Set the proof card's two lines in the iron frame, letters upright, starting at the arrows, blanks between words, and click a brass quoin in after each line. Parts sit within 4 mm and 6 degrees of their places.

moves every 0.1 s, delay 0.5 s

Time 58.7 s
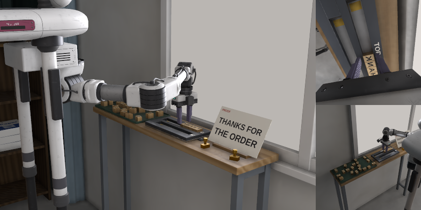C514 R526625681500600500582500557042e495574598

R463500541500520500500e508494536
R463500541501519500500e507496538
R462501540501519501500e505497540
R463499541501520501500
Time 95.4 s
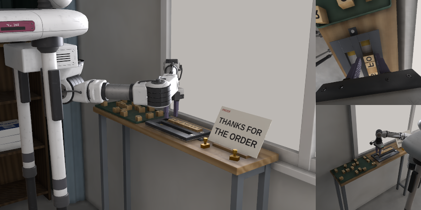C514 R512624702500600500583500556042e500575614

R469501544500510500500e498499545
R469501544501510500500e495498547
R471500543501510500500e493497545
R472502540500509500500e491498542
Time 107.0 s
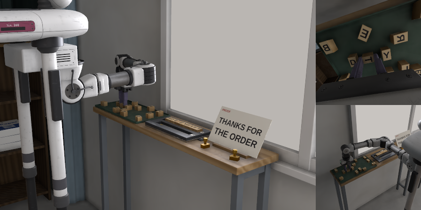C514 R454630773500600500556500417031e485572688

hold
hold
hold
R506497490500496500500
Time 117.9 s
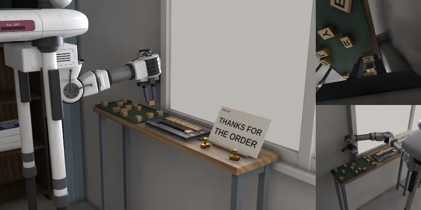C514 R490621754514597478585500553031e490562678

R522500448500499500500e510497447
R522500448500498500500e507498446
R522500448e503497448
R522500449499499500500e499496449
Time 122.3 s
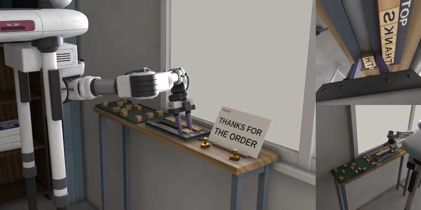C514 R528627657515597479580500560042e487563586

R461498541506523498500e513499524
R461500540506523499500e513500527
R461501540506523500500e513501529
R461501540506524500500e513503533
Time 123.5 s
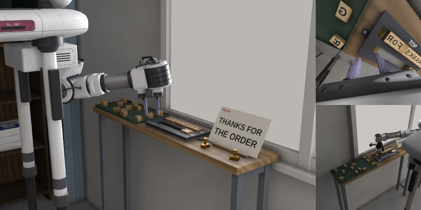C514 R489622699507599490598491481042e500560618

R466501536504522502500e496500541
R471501530503518502500e496501533
R479502522502513502500e496501524
R488502513502508501500
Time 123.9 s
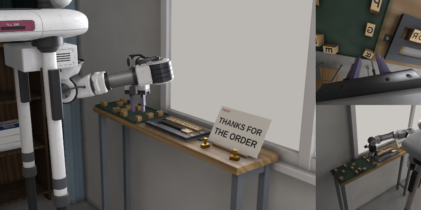C514 R472622716504600495585494448042e501559637

hold
hold
hold
R500500500
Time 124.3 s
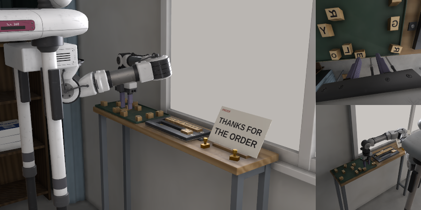C514 R459623730500600499567499426042e499559652

R500501500
R499506500
R498512500500501500500
R499514501
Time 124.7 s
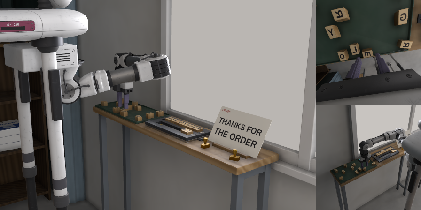C514 R457623732500600500563500422042e499559653

R500513501
R500509500
R500505500
R500502500
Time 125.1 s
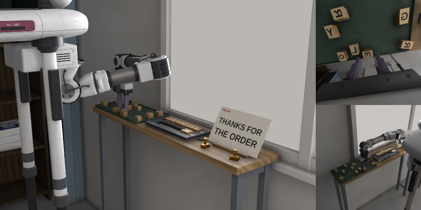C514 R457626732500600500563500422042e499560654

hold
R500500500500501500460
R500500500500501500460
R500500500500500500460
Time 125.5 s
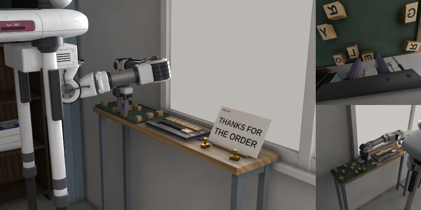C514 R456630733500600500562500422042e499563654

hold
hold
hold
hold
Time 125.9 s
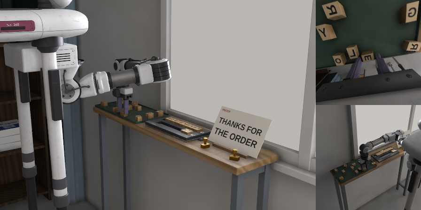C514 R456630733500600500562500422042e499563654

R500500500500500500468
R500499500
R500495500
R500489500
R500482500
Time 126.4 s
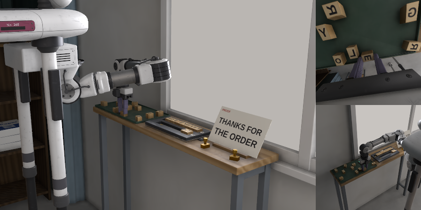C514 R456630733500600500562500422031e499563654

R500479500e498488499
R500486499e498489499
hold
R500500500
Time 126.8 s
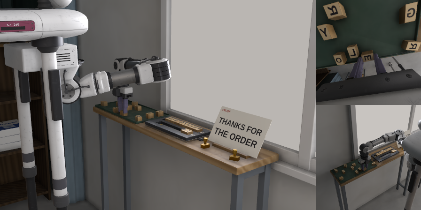C514 R456628733500600500562500422031e499562654

hold
R501499499500501500500
R507497492500505500500
R516495484500510500500
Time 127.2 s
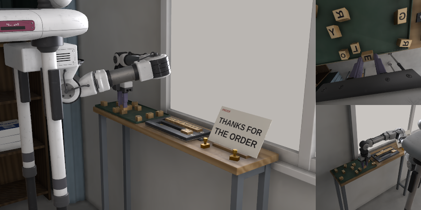C514 R456622733500600500562500422031e499558653

R526494474500517500500
R533495467500522500500e503494455
R536498464499525500500e501494452
R536500463499525500500e499497452
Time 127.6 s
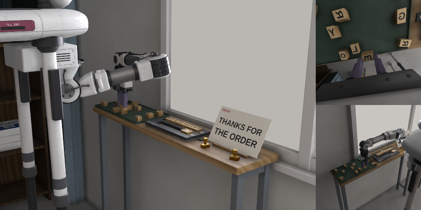C514 R458621731500600500560500420031e499558652

R536500463500525500500e496497452
R536500464500525500500e493496454
R536500463500524500500e491499456
R536500463499524500500e490500458
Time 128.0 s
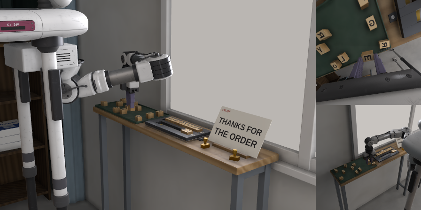C514 R472619716500600500529500404031e500556634

R536500463499525500500e488498461
R536500464500525500500e486497463
R536500464500524499500e485497466
R537500463500524499500e485498469
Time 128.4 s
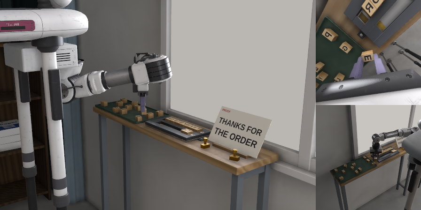C514 R485619703500600500497500400031e498555614

R537500463500525500500e485498472
R536501464500525500500
R533503466500523500500
R530506469499520500500
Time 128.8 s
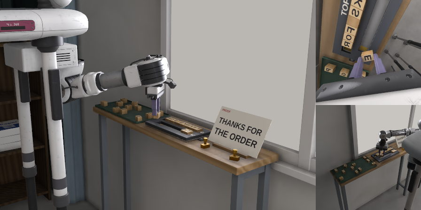C514 R502619685500600500458500409031e492555598

R524507477499516500500
R516506485500511499500
R507503493500505499500
R502501497
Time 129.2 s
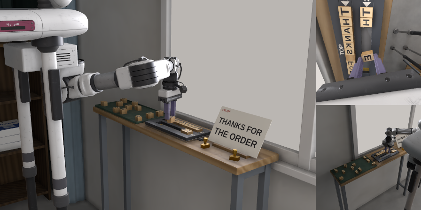C514 R517620669500600500429500430031e486555587

R500500500500500500500
hold
R500501500e500498501
R500504500e500498501
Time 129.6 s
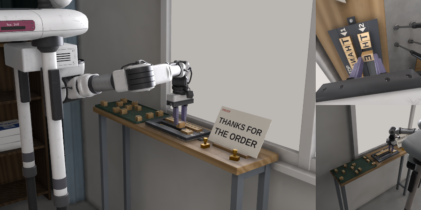C514 R523622664500600500420500440031e484557583

R501508500
R501509500
R501509500
R500509499500501500500
R501509499
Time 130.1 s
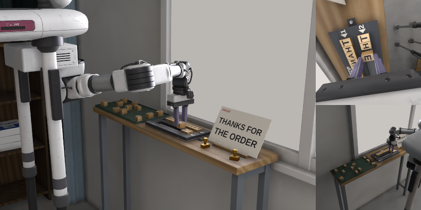C514 R523623664500600500420500440031e484556583

R501510499
R501506499
hold
hold
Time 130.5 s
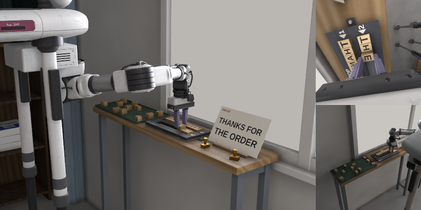C514 R523627663500600500420500441031e484558583

R500502500500500500511
hold
hold
hold
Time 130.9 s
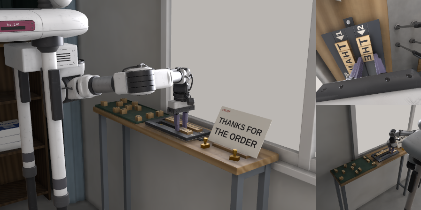C514 R523629663500600500419500441031e485559583

hold
hold
R500496499
R500490500
R496486505500498500500
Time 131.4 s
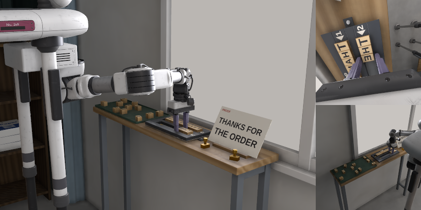C514 R523630663500600500419500441042e485560583

R489486514500494500500
R480489525500489500500e507491514
R471491536500485500500e511491521
R465494542500483500500e515495528
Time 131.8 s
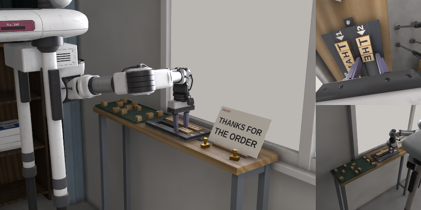C514 R523628663500600500419500441042e484559583

R464498544500482500500e517499533
R464500544500482500500e517500535
R464500544500482500500e516500538
R464500544500482500500e515500541
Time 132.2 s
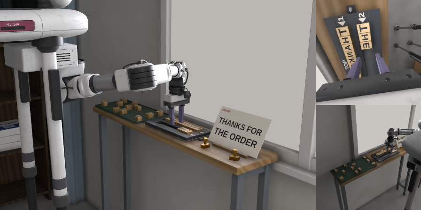C514 R515623673500600500429500430042e487556588

R463500544500482501500e514501544
R463500544500482501500e512501546
R464500544500482500500e509501548
R464500544501482500500e506502550
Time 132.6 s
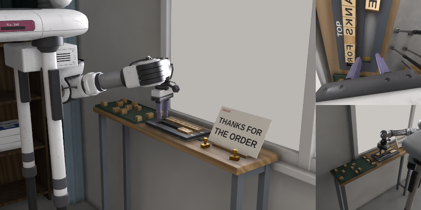C514 R500622692500600500450500414042e494555603

R464500544501482500500e503502551
R464500544500482500500e500502553
R464500544500482500500e497504553
R464500544501482501500e493504553
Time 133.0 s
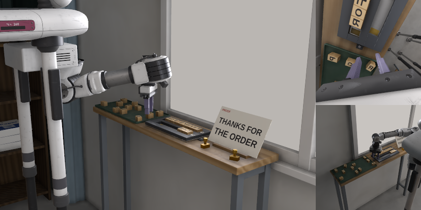C514 R485622711500600499475499403042e499555623

R464500544501482501500
R464500543500482500500
R464500543500482500500e482504552
R464500544501482500500e479503550
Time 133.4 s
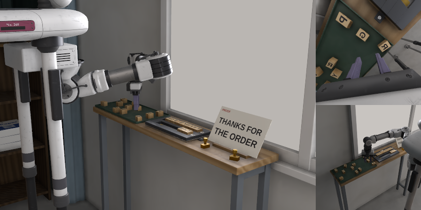C514 R470622730500600499501499400042e500556646

R464499544501482500500e476504548
R464500544501482500500e473506547
R464501544501482500500e469508547
R465501542500483500500e467506543
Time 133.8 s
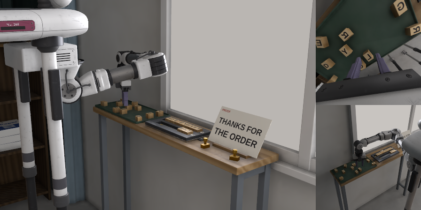C514 R455622749500600499528499404042e494558669

R467501539500484500500e466504538
R473501533501487500500
R481501524501490500500
R489501514501494500500
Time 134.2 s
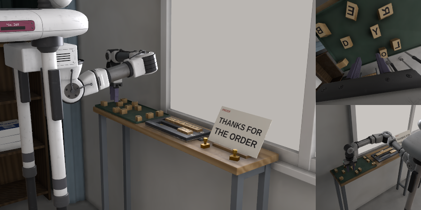C514 R440622768500600500552500415042e482561689

hold
hold
hold
hold
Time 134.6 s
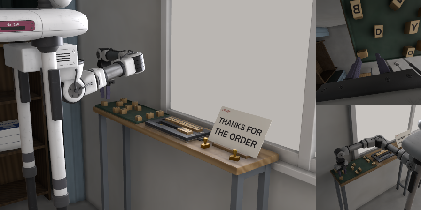C514 R428623782500600499568499427042e470563703

R500506501
R500512501500501500500
R500515501
R501512501
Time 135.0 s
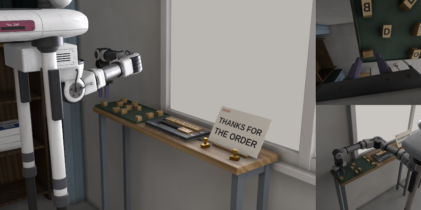C514 R427623783500600500570500428042e469563704

R501509500
R500506500
hold
hold
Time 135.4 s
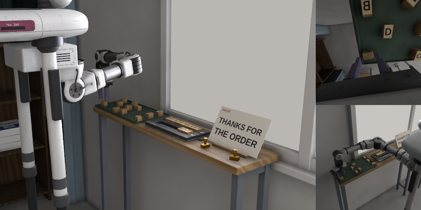C514 R427628784500600500569500428042e469566704

R500500500500500500460
R500500500500500500460
R500500500500500500460
hold
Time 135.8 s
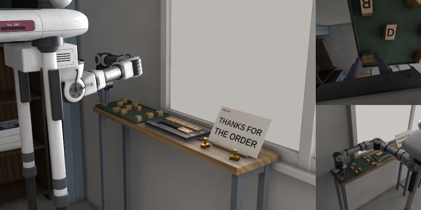C514 R427630784500600500569500428042e469567704

R500500500500500500490
R500500500500500500490
R500499500500500500490
R500494500
R500488500
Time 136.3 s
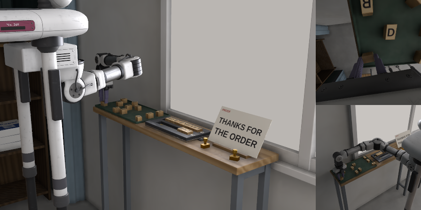C514 R427630784500600500569500428031e469567704

R500482499e499488499
R500480499e499488499
R500486500e499491499
hold
R500500500
hold
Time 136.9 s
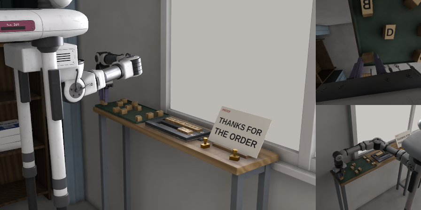C514 R427625784500600500569500428031e469565704

R501499499500501500500
R507497492500504500500
R516495482500508500500
R526495470500512500500
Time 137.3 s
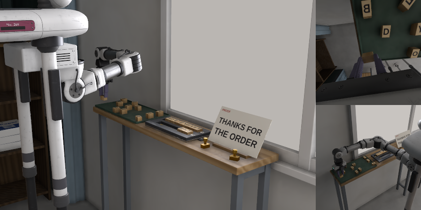C514 R427622784500600500569500428031e468562704

R532496461500516500500e534492463
R535497458499518500500e534492458
R535499457499518500500e531492456
R534501457499518501500e528494455
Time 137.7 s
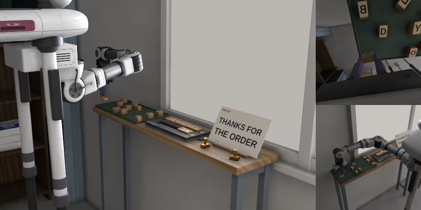C514 R430621780500600500565500424031e472562701

R535500457499518500500e525494453
R535500458500518500500e522495452
R535500458500518500500e519496451
R535500458499518500500e516496450
